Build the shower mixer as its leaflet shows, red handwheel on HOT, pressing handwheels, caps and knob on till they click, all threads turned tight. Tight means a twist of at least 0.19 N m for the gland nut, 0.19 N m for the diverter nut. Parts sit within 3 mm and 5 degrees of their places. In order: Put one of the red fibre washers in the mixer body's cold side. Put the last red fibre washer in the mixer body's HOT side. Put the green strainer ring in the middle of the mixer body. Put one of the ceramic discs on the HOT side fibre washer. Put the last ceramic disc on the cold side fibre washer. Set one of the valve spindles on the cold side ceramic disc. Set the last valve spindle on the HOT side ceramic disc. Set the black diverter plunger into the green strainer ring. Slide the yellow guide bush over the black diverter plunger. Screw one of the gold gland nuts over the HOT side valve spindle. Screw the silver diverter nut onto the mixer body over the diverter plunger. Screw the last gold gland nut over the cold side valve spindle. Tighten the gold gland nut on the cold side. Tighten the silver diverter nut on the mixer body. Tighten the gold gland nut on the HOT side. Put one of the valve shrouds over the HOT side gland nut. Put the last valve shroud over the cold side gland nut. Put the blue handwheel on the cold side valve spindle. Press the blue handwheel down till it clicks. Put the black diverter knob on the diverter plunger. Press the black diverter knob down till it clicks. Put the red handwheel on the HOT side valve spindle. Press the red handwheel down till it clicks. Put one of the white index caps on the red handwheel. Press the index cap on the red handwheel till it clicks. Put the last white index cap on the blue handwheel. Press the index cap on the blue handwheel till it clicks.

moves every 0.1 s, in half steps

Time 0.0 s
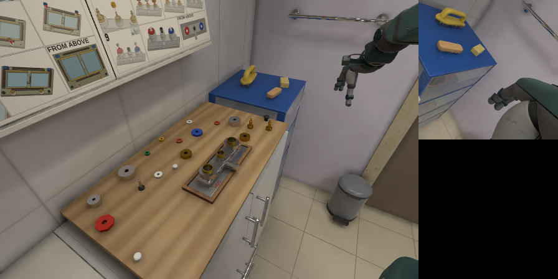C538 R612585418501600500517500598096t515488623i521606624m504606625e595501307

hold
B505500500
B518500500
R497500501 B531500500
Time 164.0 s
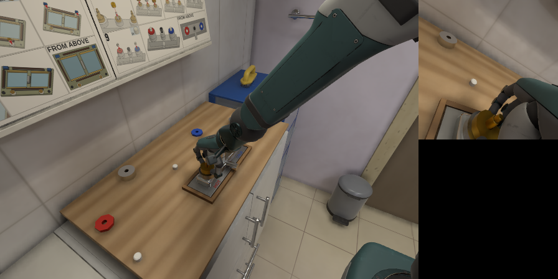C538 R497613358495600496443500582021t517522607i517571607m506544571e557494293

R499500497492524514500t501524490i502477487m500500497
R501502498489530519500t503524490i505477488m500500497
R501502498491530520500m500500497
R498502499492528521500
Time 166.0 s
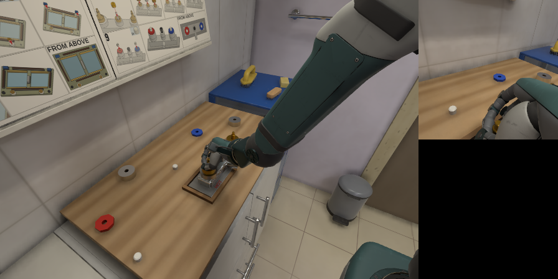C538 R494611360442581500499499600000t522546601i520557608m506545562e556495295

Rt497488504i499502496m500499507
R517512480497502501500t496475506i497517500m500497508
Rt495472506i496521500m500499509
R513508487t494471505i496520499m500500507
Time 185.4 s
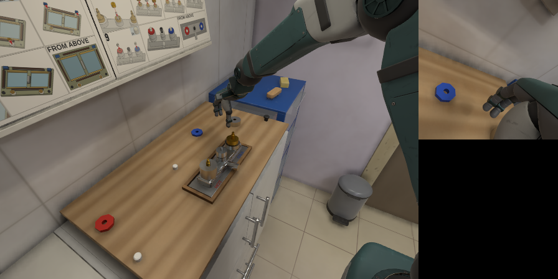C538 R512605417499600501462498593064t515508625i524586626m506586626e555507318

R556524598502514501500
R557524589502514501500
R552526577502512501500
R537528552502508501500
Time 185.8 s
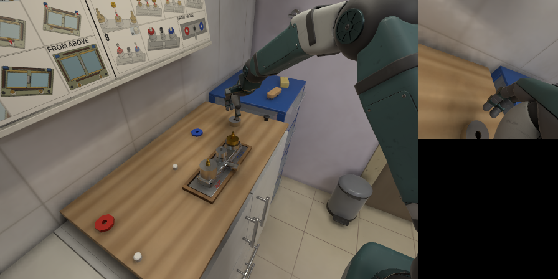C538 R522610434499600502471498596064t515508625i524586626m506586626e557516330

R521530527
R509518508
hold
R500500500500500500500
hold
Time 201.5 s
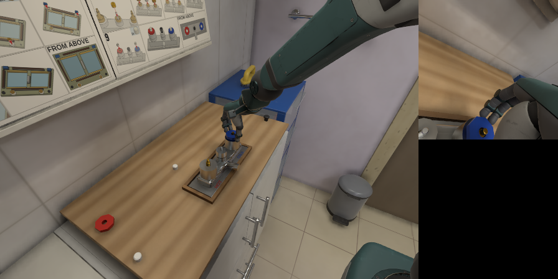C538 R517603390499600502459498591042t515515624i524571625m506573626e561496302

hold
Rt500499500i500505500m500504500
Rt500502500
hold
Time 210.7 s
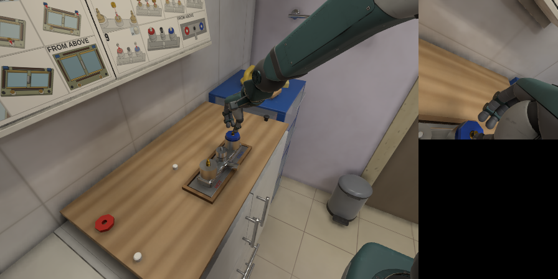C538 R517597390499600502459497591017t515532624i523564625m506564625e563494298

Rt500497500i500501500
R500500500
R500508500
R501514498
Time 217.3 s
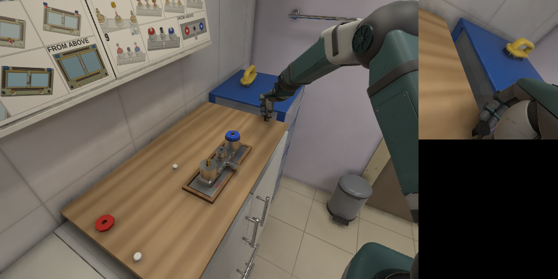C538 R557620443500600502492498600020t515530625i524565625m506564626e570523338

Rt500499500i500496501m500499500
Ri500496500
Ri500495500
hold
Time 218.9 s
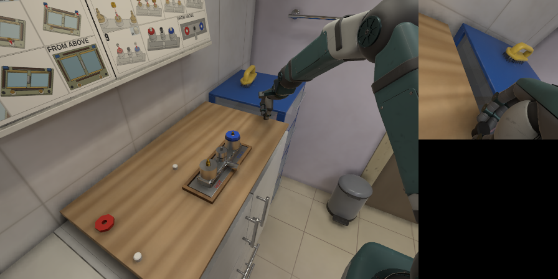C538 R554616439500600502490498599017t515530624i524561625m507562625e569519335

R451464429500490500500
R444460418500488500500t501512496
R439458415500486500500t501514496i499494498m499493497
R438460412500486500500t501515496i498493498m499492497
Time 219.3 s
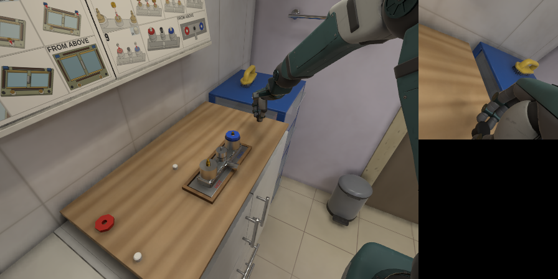C538 R544608423500600503481497598016t515531624i524561625m506562625e566508323

R436458411498486499500t501516495
R436458411497486501500
R435458410497484501500i499492497
R435458410500484500500
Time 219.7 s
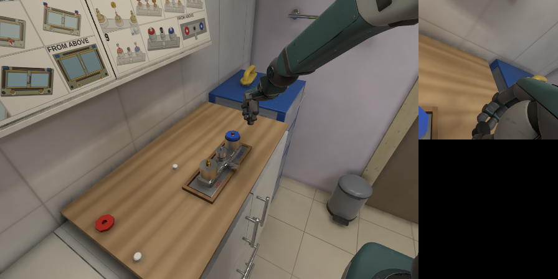C538 R531599404499600503471497596016t515531624i524561625m506562625e565499309

R435458410500482500500
R435458413498482499500
R434458412498480499500
R434460412497480501500
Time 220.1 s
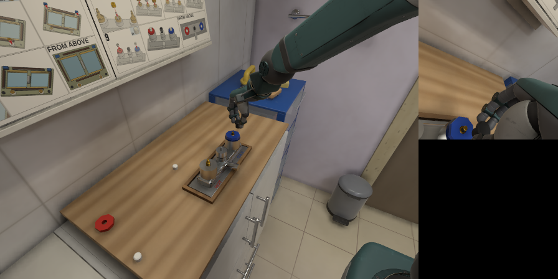C538 R519591387499600503458497591016t515531624i524561625m506562625e566493294

R437474414497480501500
R443490424497482501500
R461512449499488502500
R478526475
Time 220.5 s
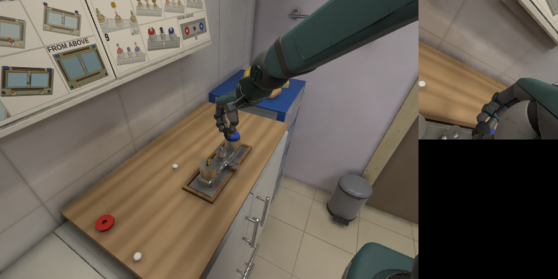C538 R511590374499600503449497586016t515531624i524561625m506562625e567491286

R489522491500498500500t500513496i499494498m500493497
Rt500510497i499495499m500494497
hold
hold
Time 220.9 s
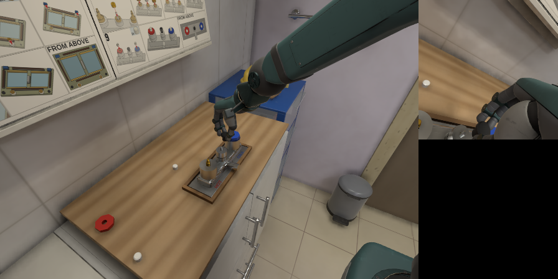C538 R510592373499600502449497586016t515530624i524561625m506562625e566491287

R493510500t500511497
R488520500500498500500
R486530501
R488532500500498500500
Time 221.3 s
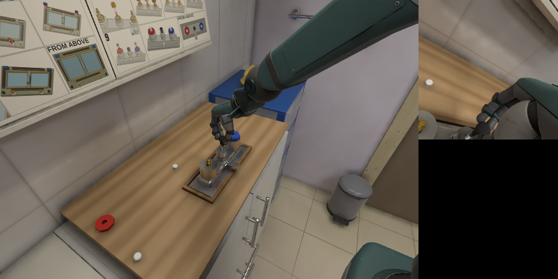C538 R508597374499600502448497585016t515530624i524561625m506562625e564492289

R494528499
R498518499
R498508499
hold
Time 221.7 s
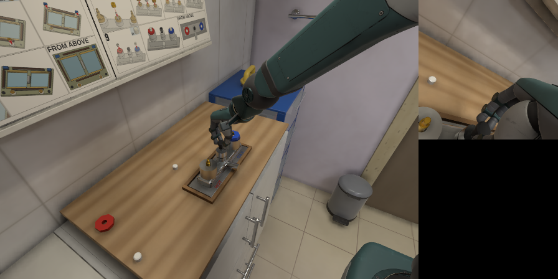C538 R507600374499600502447497585016t515530624i524561625m506562625e562493292

hold
hold
R500506500
R500512500t500508498i499496499m500496499
R501510498t500503500i500499500m500499500
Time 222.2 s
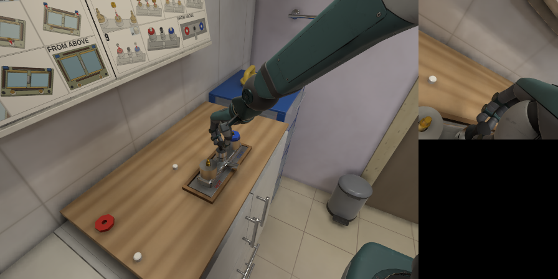C538 R507601374498600502448497585017t515530624i524561626m506562625e562493292

Rt500499500i500501500m500501500
Rt500497500i500503500m500503500
Rt500495500i500505500m500505500
Rt500494500i500509500m500507500
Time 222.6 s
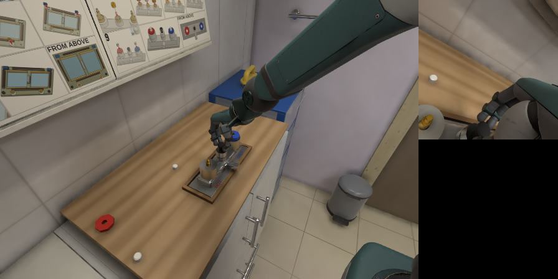C538 R507602374498600502448497585023t515527625i524564626m506565625e562493293

Rt500497500i500506500m500504500
hold
Ri499500500
R498492499
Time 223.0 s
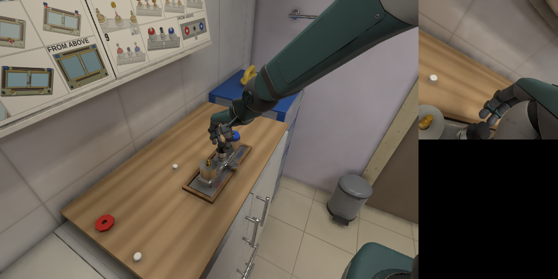C538 R507602374499600502448497585031t515524625i524570626m506569625e562493293

R497482501
R494476510
R488480521
R487488522
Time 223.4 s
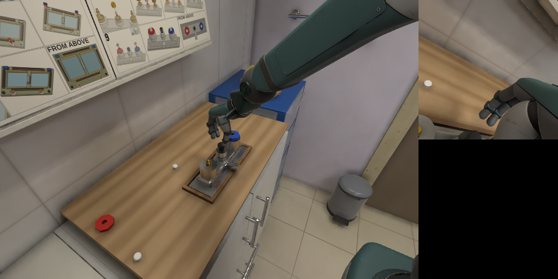C538 R506598376499600502448497585031t515524625i523569626m506569625e562493292

R487498518
R492506509
R498512503
R500514500
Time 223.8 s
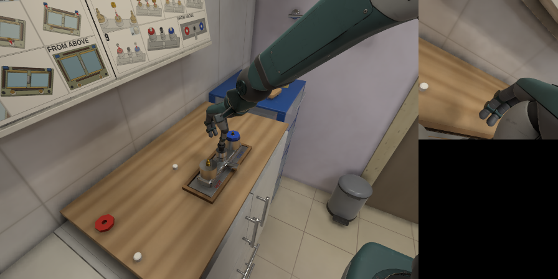C538 R505598378498600502448497585031t515524625i523569626m506569625e561494294

R502522501t500501500
R502526501
R503530499
R503532499
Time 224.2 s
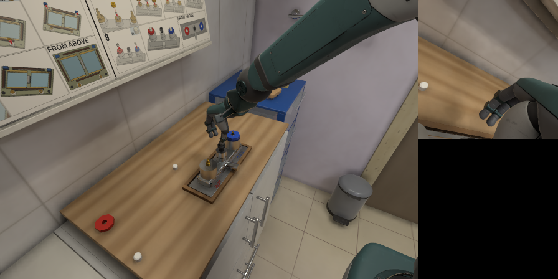C538 R505599378499600502448498585031t516523624i523569626m506569625e560494295

R502528501t499502500
R500514500
R499498497
R500482496
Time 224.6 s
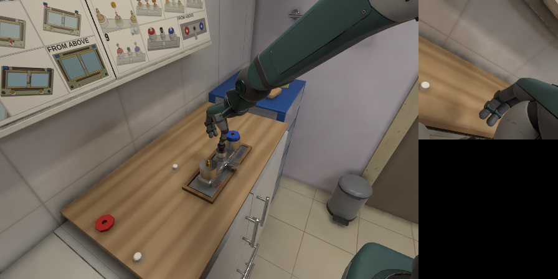C538 R504598378499600501448499585030t515525624i523569626m506569625e561494295

R504470493
R506474494
Rt500499500
hold
hold
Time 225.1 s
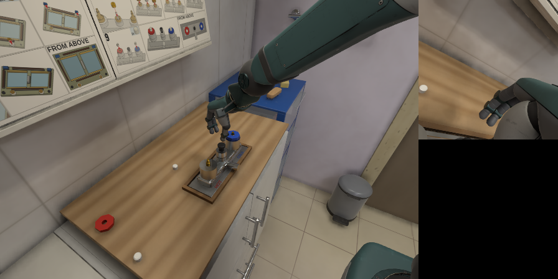C538 R505594377499600502448497585030t515525624i523569626m506569625e563493291

R485504494500496500500t501488500i500512500m500512500
R468508488500492500500t501486500i500514500m500514500
R442514480500488500500
R425520470500484500500t500494500
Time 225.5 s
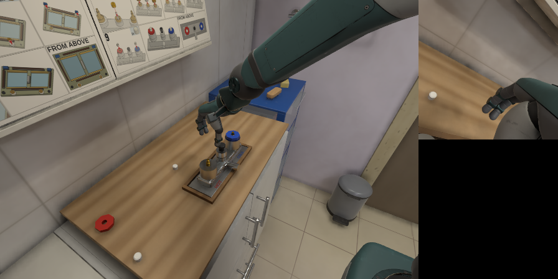C538 R497596374498600502442498582056t515512624i523583626m506583625e560493293

R411524459500480500500
R405524453500478500500
R403524447500478500500
R404524443500478500500
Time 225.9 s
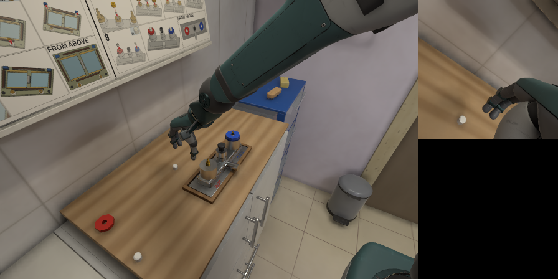C538 R479601365499600502430498572058t515510624i523583626m506583625e552496295

R407524438500478500500
R409524434499478502500
R411524431499478502500
R414524429501480503500
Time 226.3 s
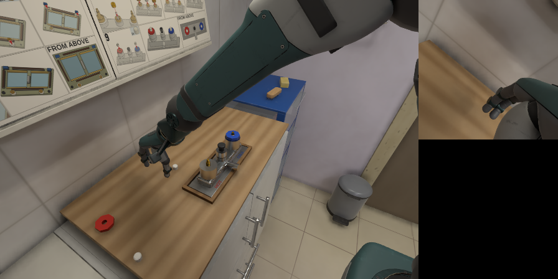C538 R461606352499600501420498560058t515510624i523583626m506583625e543499296

R419522424501480503500
R421522421500480500500
R423524418500478500500
R428524418500480500500
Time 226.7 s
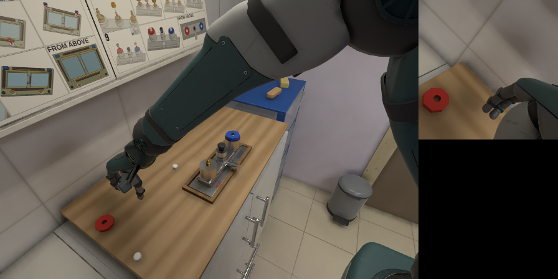C538 R446611337498600501412498547058t515510624i523583626m506583625e535503293

R434520419500482500500
R443518424499484502500
R458514441499488502500
R473510459500492500500
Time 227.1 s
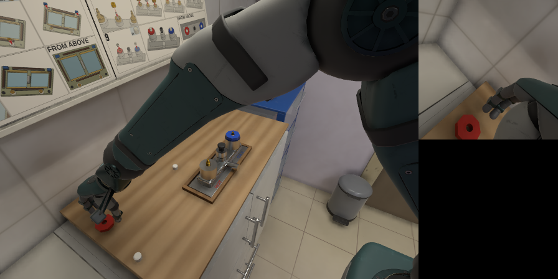C538 R436614324498600501408498538058t515510624i523583626m506583625e528506290

R485504477
R494502490500498500500
hold
hold
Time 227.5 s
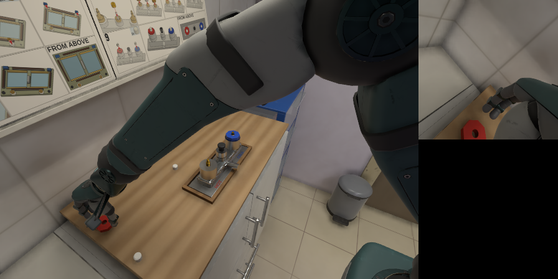C538 R435615322498600501407498537058t515510624i523583626m506583625e527507289

R495516504
R490532508
R492540509
R495532504
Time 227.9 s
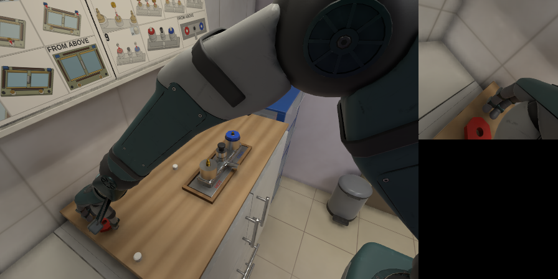C538 R433621323498600501407498537058t515510624i523583626m506583625e524509291

R499520502
hold
hold
Rt500507500i500496500m500495500
hold
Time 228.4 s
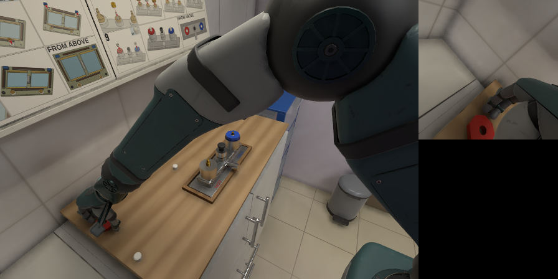C538 R433622323498600501407498537057t515511624i523583626m506583625e523511291

Ri500496500m500495500
Rt500505500i500495500m500495500
Ri500495500m500495500
Rt500504500i500494500m500495500
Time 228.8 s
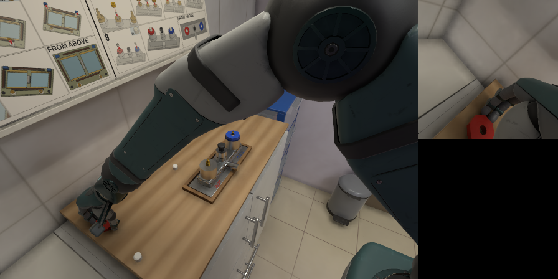C538 R433622323498600501407498537045t515516624i523577626m506576625e523511291

Rt500504500i500494500m500495500
Rt500505500i500494500m500495500
Rt500501500i500498500m500499500
Rt500508499i500496499m500497499
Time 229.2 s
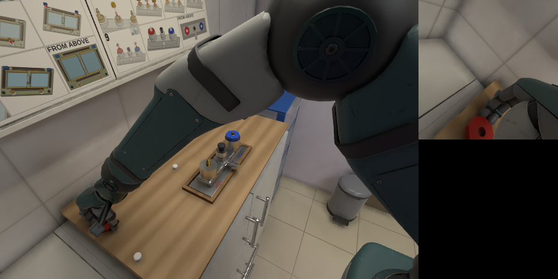C538 R433622323498600501407498537041t515516625i524572626m506572626e523511291

Rt501516497i499493498m500494498
Rt501522496i499490498m500491497
Ri499491498
Rt502521496i499489498m500490497
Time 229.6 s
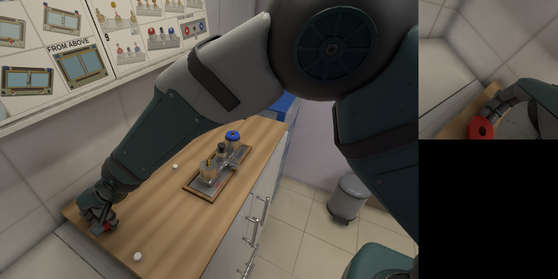C538 R433622323498600501407498537038t515518624i524571626m506572625e523511291

hold
hold
R502490501
R510480503499502502500
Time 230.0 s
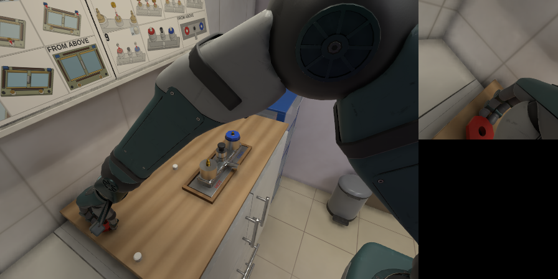C538 R433622323498600501407498537038t515518624i524571626m506571625e523510291

R530472516499506502500
R555470528500510500500
R576466540500514500500
R591462547500516500500
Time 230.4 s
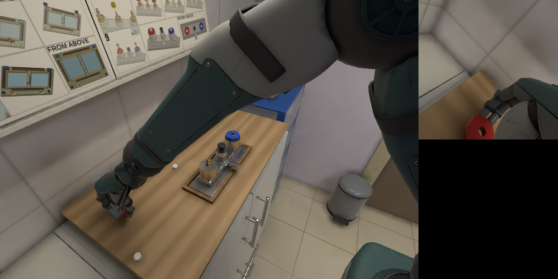C538 R446615329497600501410497544038t515518624i524571626m506571625e531504291

R596460550500518500500
R598458551501518498500
R598458554501520498500
R598458554501520498500
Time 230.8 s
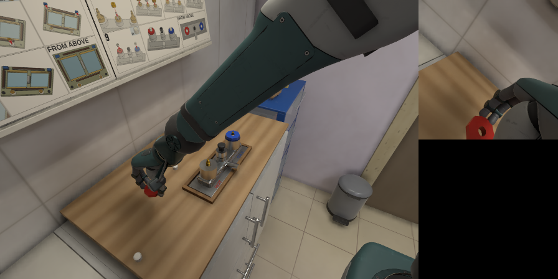C538 R463607338497600501416497554038t515518624i524571626m506571625e546497289

R598460554501522498500
R600460555501524498500
R600460555500524500500
R599460552499524497500
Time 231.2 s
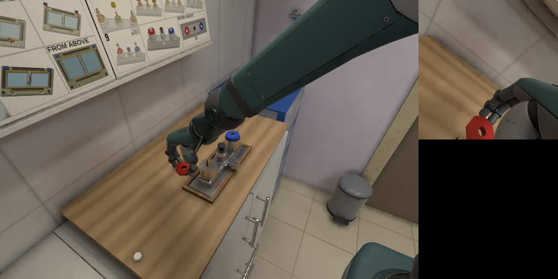C538 R482599348497600502426497567038t515518624i524571626m506571625e559492285

R596462550499524497500
R588464547501522498500
R568472538501518498500
R548482526501512498500
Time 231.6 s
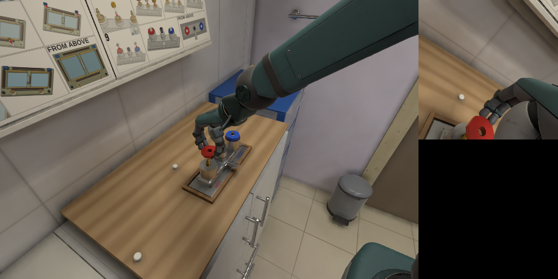C538 R499592357498600502437497577038t515518624i524571626m506571625e567490280

R526490515
hold
hold
hold
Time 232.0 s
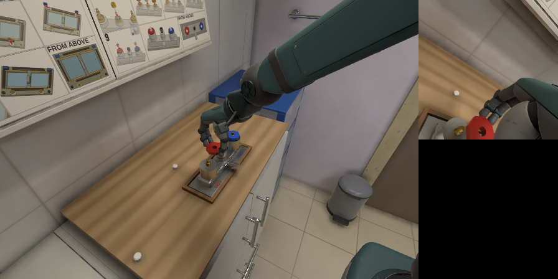C538 R502591358498600502438497579038t515518624i524571626m506571625e568490279

R488514500500498500500
R478528498500496500500
R474542496500496500500
R480546495500496500500t503522495i498489497
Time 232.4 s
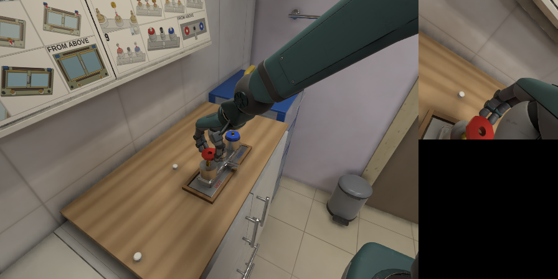C538 R498597358498600502436498577038t515518624i524571626m506571625e565490283

R489540496
R497528498
R498512499
R498504499
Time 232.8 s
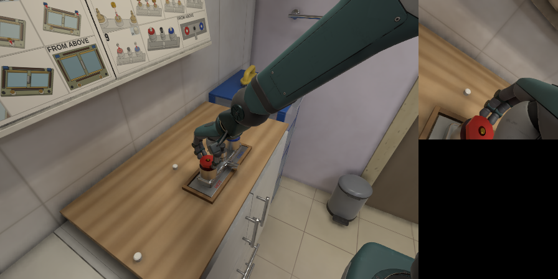C538 R497602358498600502436498577038t516518624i524571625m506571625e562492287

hold
hold
R500504500
R500508500t501516497i499491498m500493498
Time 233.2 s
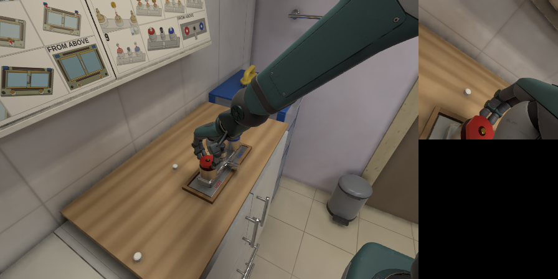C538 R497602358498600502436498577038t516518624i524571625m506571625e562492287

R501508498t500505499i500497499m500498499
Rt500499500i500501500m500501500
Rt500497500i500503500m500503500
Rt501496500i500505500m500504500
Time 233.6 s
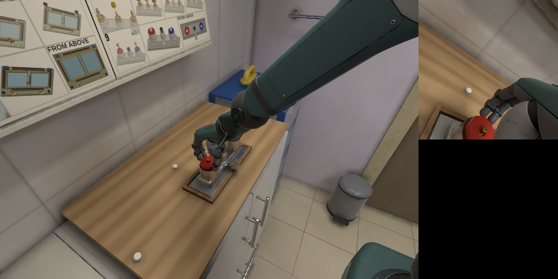C538 R498603358498600502436498577043t516516624i524574625m506574625e561492287

hold
Rt500499500i500504500m500504500
Rt499501500
R500498500
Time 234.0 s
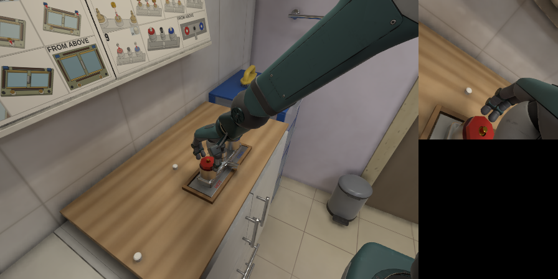C538 R498603358498600502436498577049t516514624i524578625m506578625e561492287

R500492500
R500484500t499501500
R501484498
R502488497
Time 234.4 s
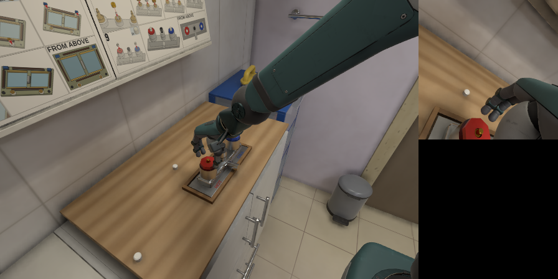C538 R498601358498600502436498577048t515515624i524578625m506578625e563491286

R502492497
hold
hold
Rt500506500i500494500m500494500
Rt500512500i500488500m500488500
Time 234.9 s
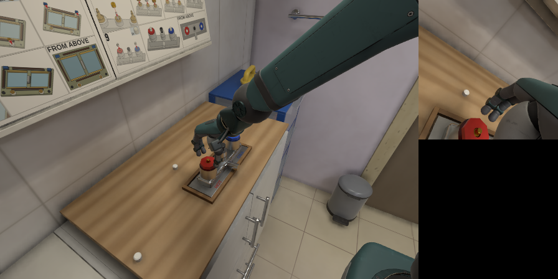C538 R498600358498600502436498577048t515515624i524578625m506578625e563491285

Rt500512500i500488500m500488500
Rt500503500i499498500m500499500
Rt501509498i499496499m500496499
R498500499t500501499m500498499
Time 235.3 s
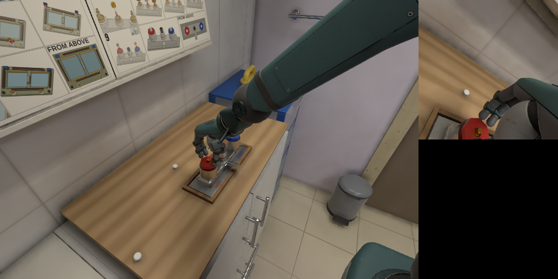C538 R498600358498600502436498577028t515526624i524568626m506569625e563491285

Rt501509498i500493499m500493498
Rt501512496i499492498m500492497
Rt500500501i500501500m500500501
R500500500t500504500i500499500m500498500
